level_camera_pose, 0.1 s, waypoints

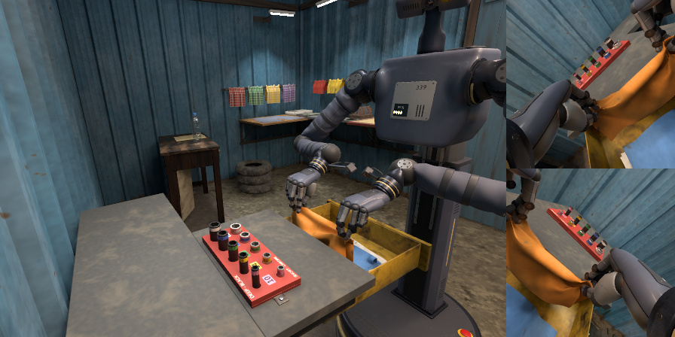R 116 372 765, -34 92 -19, -70 -38 -61, 0, tips 16 30 123, 23 44 124, 5 42 123, -10 42 56, -22 41 51. L 218 375 606, -33 93 -19, 88 37 29, 0, tips 17 -40 123, 25 -53 125, 5 -53 124, -10 -43 56, -22 -42 51. Base. Camera 1207, -2 29 96, 100 5 0
R529593441466592481430462439000t500500500i500500500m500500500r500500500l500500500 L554594401467593481588537529000t500500500i500500500m500500500r500500500l500500500 B500500500

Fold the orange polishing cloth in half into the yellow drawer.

R529593441467592481430462439000t501516495i497493496m500495498r501500500 L554593402468593482588537530000t501483493i496510496m500507496
